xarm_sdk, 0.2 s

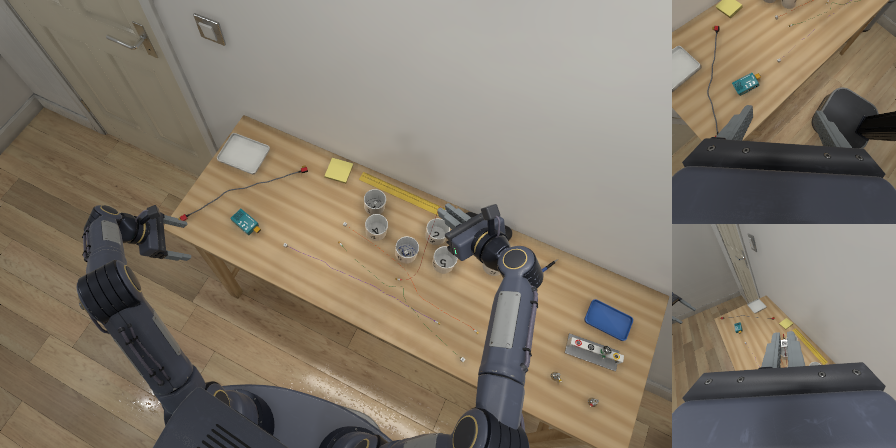R 587 -202 501, 60 66 -46, 74 -67 0, 9. L 451 440 242, 30 -53 -79, -87 -50 0, 88. Camera 60 -153 1502, 39 15 -91, 29 -96 -4
right.set_servo_cartesian([587.4, -202.4, 500.7, 179.8, -62.4, 47.9])
right.set_gripper_position(69)
left.set_servo_cartesian([450.8, 439.9, 241.7, 179.9, -37.8, -60.0])
left.set_gripper_position(682)

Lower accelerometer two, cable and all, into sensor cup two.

right.set_servo_cartesian([601.0, -182.2, 529.9, 179.5, -65.8, 46.9])
right.set_gripper_position(48)
